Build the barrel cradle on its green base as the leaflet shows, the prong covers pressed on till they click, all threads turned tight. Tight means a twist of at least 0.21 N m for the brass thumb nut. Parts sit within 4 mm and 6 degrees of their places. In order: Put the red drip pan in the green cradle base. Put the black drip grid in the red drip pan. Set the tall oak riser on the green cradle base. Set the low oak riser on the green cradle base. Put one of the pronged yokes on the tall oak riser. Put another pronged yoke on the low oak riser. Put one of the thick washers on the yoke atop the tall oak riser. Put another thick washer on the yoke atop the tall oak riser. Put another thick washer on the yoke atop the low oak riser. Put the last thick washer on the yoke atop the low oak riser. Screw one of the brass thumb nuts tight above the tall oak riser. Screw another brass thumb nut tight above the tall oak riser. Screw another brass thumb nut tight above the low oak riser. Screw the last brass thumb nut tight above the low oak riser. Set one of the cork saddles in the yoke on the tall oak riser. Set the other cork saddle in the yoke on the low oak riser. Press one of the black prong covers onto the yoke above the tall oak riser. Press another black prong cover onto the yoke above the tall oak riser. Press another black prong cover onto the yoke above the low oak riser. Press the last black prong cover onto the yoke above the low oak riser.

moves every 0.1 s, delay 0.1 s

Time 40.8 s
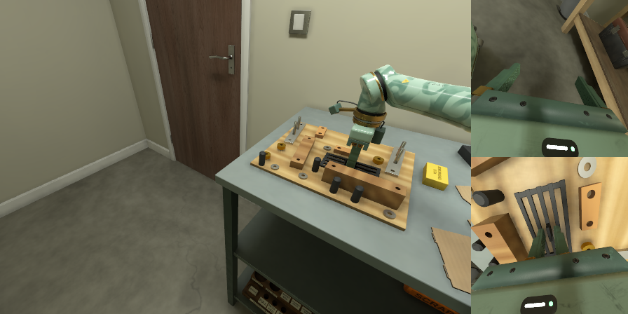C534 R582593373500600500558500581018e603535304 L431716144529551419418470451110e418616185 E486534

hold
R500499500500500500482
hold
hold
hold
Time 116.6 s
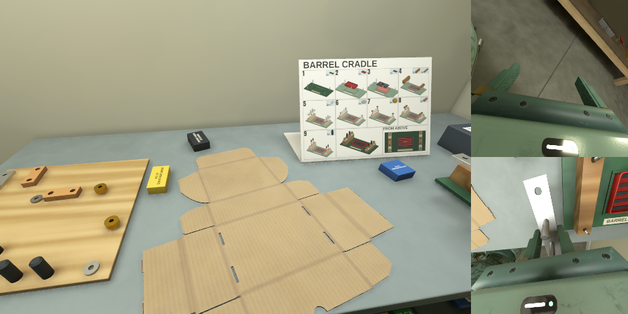C534 R629569329500600501597500523032e637544261 L430716144529551419418469451110e420616186 E486534

B492476478
B494482483
B497490490
hold
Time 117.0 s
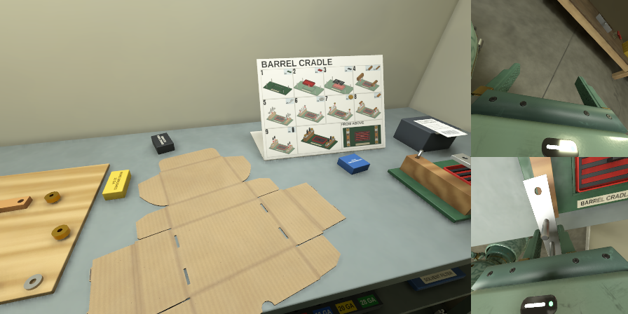C534 R629570329500600501597500523032e635544262 L430716144529551419418469451110e418616186 E486534

hold
hold
hold
R498500507
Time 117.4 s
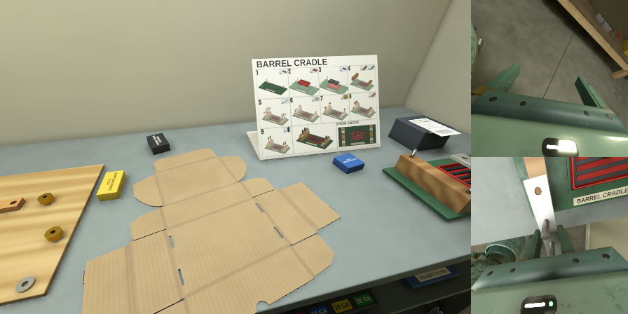C534 R629569329500600501597500523032e635544263 L431716144529551419418470451110e418616185 E486534

R495501516
R491504530
R489506540500501500500
R488506543
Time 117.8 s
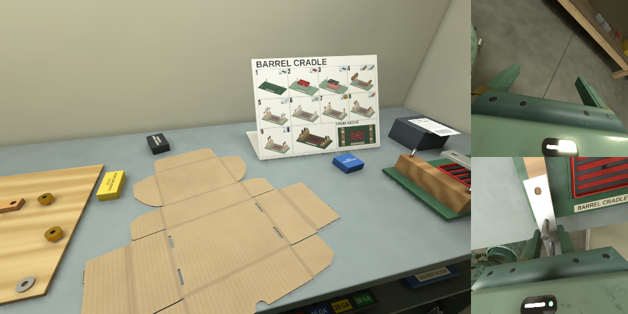C534 R626571338500600500597500523032e631538272 L430716144529551419418470451110e418616186 E486534

R489505538501501500500
R492503527
R495501517
R498500508
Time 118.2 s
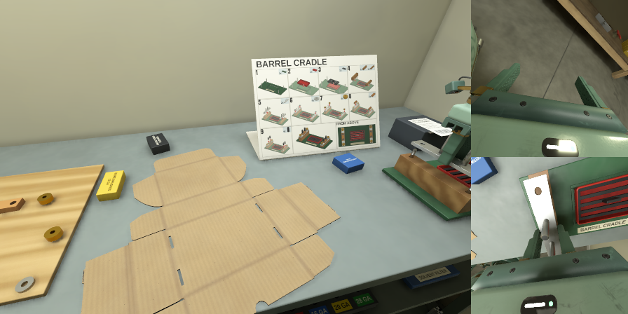C534 R622573352500600500598500522032e625534282 L431716144530551419418470451110e418616185 E486534

R499499502
hold
hold
hold
R500500499
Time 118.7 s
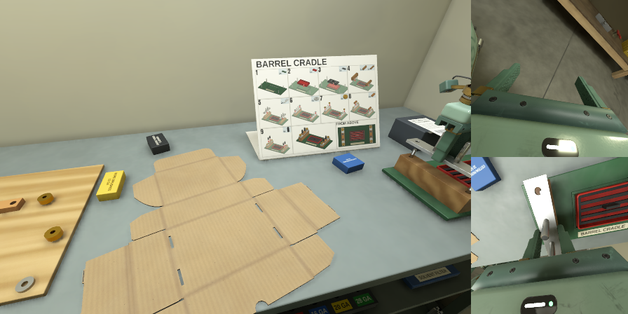C534 R622573353500600500598500522032e624533282 L431716144529551419418470451110e418616185 E486534

R501502499
R502504499
R502505499
R501504499
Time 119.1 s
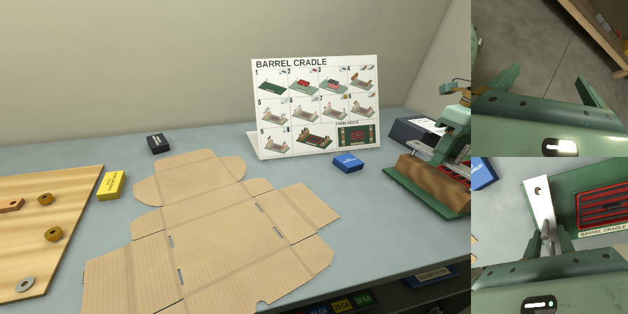C534 R622575353500600500598500522032e625534282 L431716144529551419418470451110e418616185 E486534

R500504499
R500505499
R500505500
R500505500
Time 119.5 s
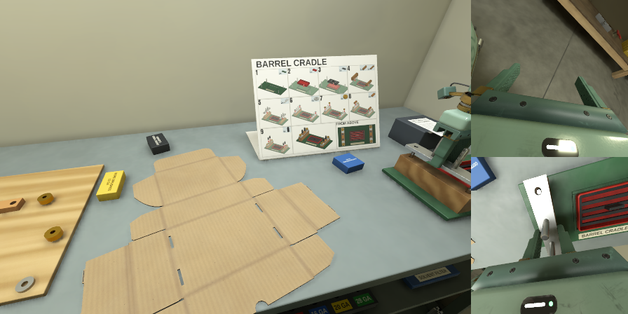C534 R623577353500600500598500522032e625535282 L431716144529551419418470451110e418616185 E486534

R500505500
R500505500
R500505500
R500505500
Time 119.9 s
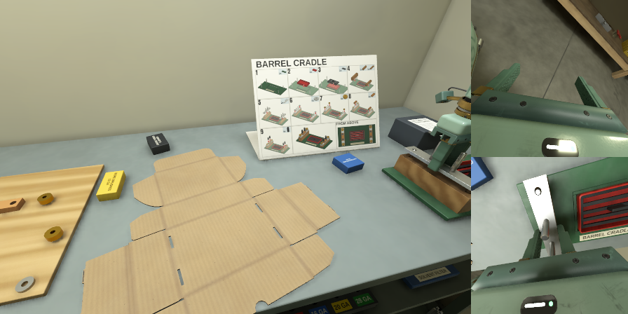C534 R623580353500600500598500522032e625536281 L431716144529551419418470451110e418616185 E486534

R500504500
R500504500
R500506500
R500499500
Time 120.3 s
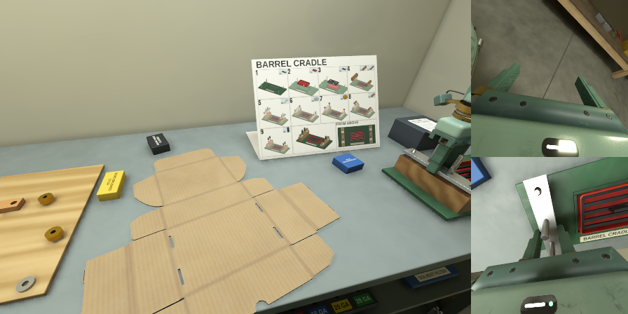C534 R623581353500600501598500522032e625537282 L431717144530551419418470451110e419616186 E486534

hold
hold
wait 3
R499499500
R499499499
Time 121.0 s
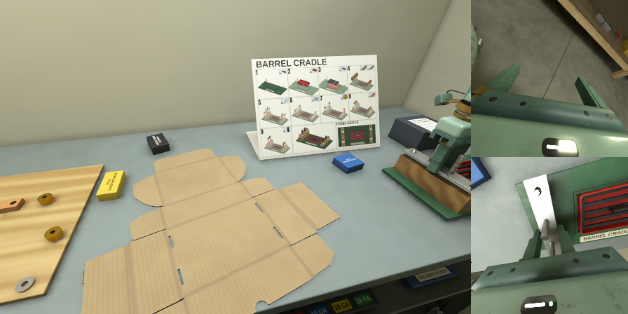C534 R623581353500600500598500522032e625537281 L431716144529551419418470451110e418616185 E486534

R499499499500501499500
R500501499
R500504499500500500500
R500506499
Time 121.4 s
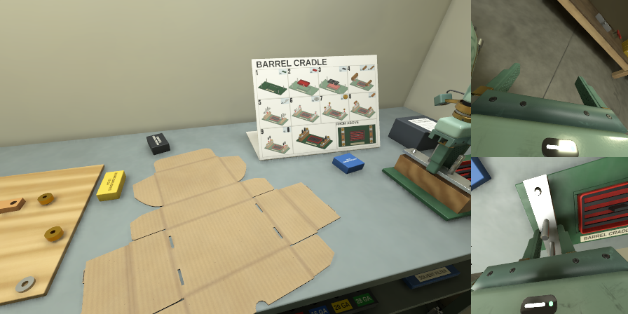C534 R623581353500600501598499521032e626537281 L431716144530551419418470451110e419616186 E486534

R500508499
R500500500
hold
R500499500
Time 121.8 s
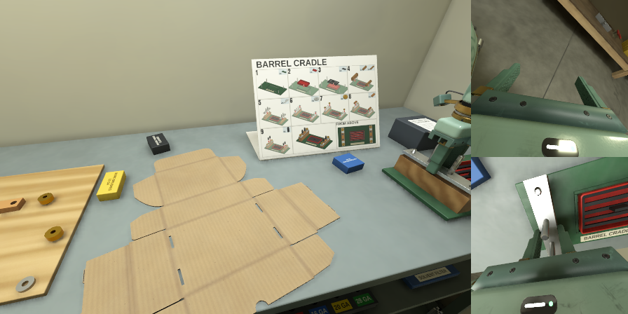C534 R622581353500600500598500522032e625537281 L431716144530551419418470451110e418616185 E486534

hold
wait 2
R500499498
R501498497
R501497497501500500500
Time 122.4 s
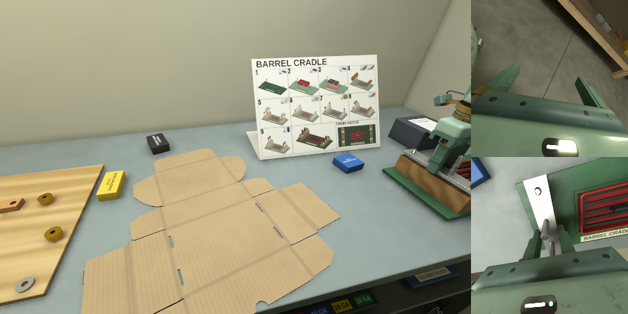C534 R623581352500600501598500522032e626537280 L431716144529551419418470451110e418616185 E486534

R501498498
R501499499
hold
R501499500
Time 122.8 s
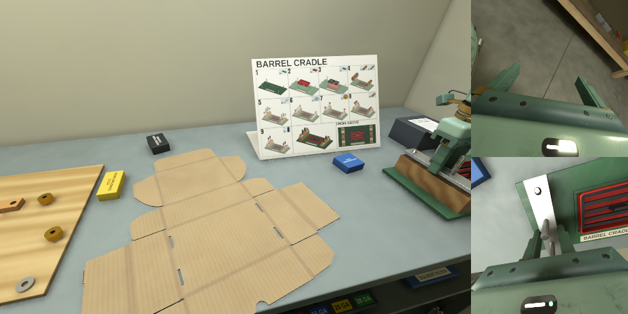C534 R623581352500600501598500521032e626537280 L431716144529551419418470451110e418616185 E486534

hold
R500500500
R499500500
hold
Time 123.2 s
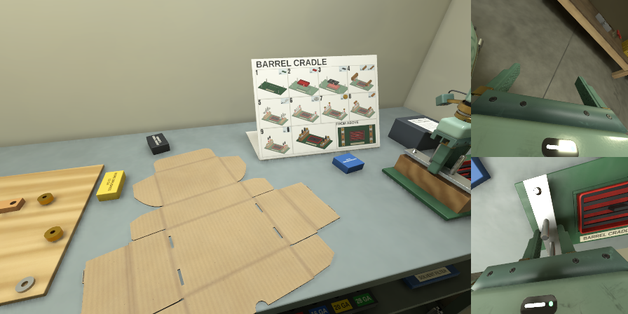C534 R623581353500600502598500521032e626537280 L431716144529551419418470451110e418616185 E486534

R499500499
hold
R499499499
hold
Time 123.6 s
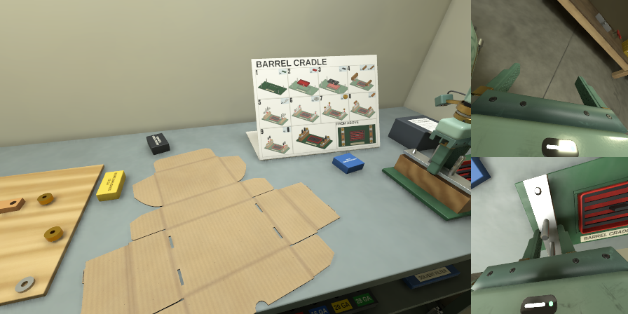C534 R622581352500600501598500522032e626537280 L431716144529551419418470451110e418616185 E486534

R500500498
hold
R501500498
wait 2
R502501499
R501503499
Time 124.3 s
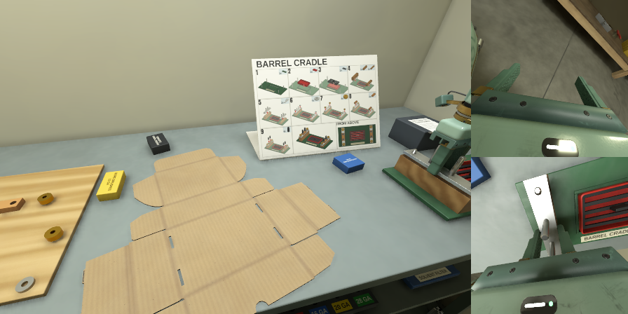C534 R623582352500600502598500522032e626537280 L431716144529551419418470451110e418616185 E486534

R500504499
R499503499
hold
R500501499
hold
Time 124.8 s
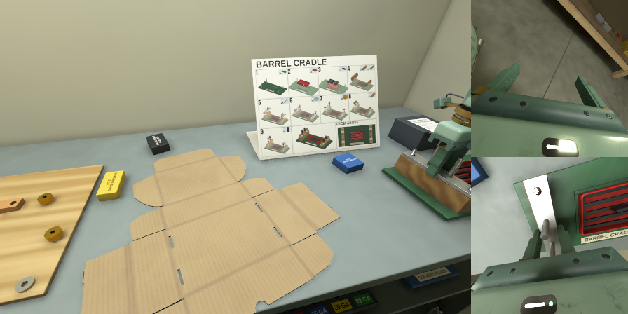C534 R623583353500600501598500521032e626538280 L431716144529551419418470451110e418616185 E486534

R500499500
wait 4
R500500499500500500511
hold
hold
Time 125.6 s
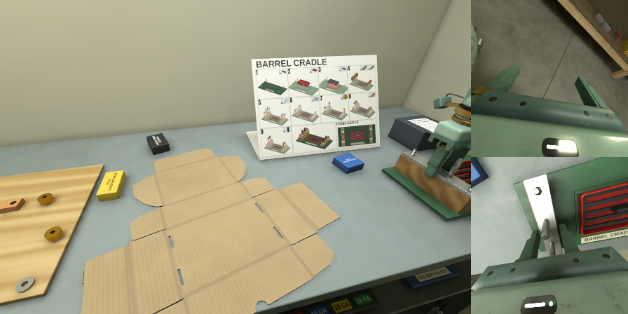C534 R623583353500600501598500521043e626538280 L431716144529551419418470451110e418616185 E486534

R500499500
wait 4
R500495499
R500486499
R500472499
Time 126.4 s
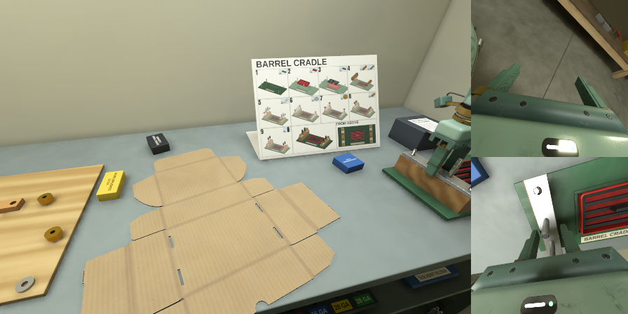C534 R623580352500600501598500521043e626537280 L431716144529551419418470451110e418616185 E486534

R500455499
R495445501501502500500
R486447503502507500500
R473458507503513500500
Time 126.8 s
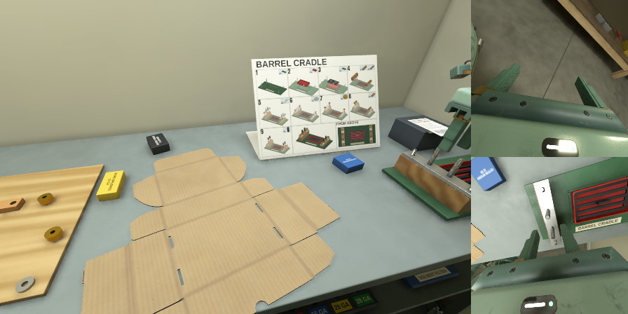C534 R620560353500600503598500517043e623529283 L431716144529551419418470451110e418616185 E486534

R458474510505520500500
R445487514506526500500
R438495516507529500500
R437499515508529499500
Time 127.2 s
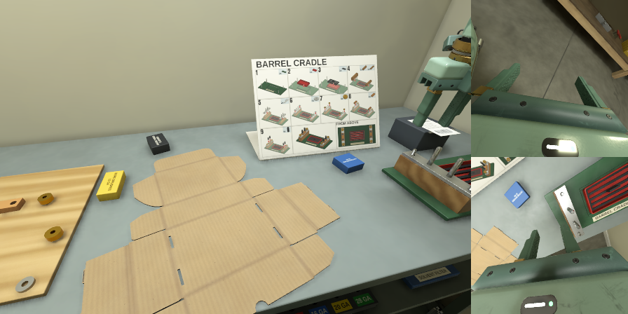C534 R599553358502599511598500483043e617526289 L431716144529551419418470451110e418616185 E486534

R443500513508527498500
R456499510506522499500
R471499507504515500500
R484500504502509500500
